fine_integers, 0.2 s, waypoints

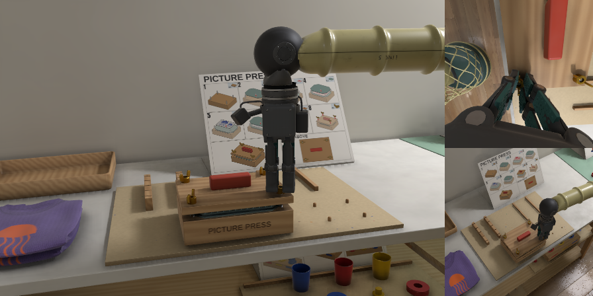R 674 30 111, -1 0 -100, 90 -44 -1, 13. Base. Camera -13 318 376, 93 -25 -26, -26 -96 -4
67377,2990,11056,-26600,-16621,121,1305,0,0,0

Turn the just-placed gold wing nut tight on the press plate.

67443,3069,11056,-29705,-10372,154,1030,-10,4,1
